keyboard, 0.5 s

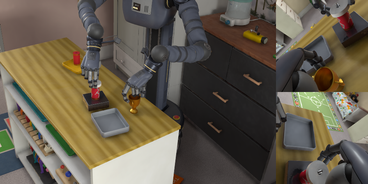R -159 841 1404, 0 100 0, -12 0 -99, 50, tips 15 11 125, 24 76 126, 6 76 125, -10 41 66, -22 39 59. L 18 881 1355, 0 100 0, 88 0 48, 60, tips 15 -9 124, 24 -85 125, 6 -84 125, -10 -41 60, -22 -40 55. Camera 960, 2 53 85, 100 -4 0

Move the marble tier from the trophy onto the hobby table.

R> a26 r31 w25 x18 thumb 1 23 -4 index -1 -9 -2 middle -1 -14 -3 ring 0 0 -5 little 1 0 -5 L> ring 0 -1 2 little 0 0 2
